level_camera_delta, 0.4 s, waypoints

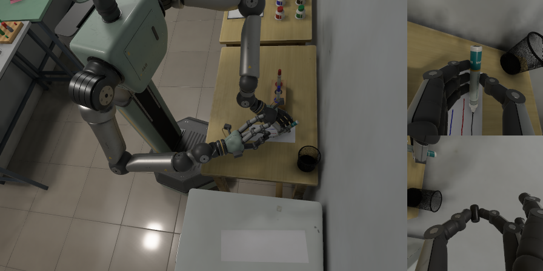R 42 932 454, 97 7 25, 1 -97 23, 8, tips 0 -14 144, 23 77 145, 0 12 146, -23 77 145. L 150 1118 574, 70 64 -31, -14 -30 -94, 10, tips 0 14 144, 23 -15 147, 0 -14 146, -23 -13 146. Base. Camera 1180, -17 88 45, 98 19 0

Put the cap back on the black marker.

R500499499500500501492t500526485i500501500m500461474r500500500 L533475495500500500490t500471483i500517492m500516494r500514494 B500500500
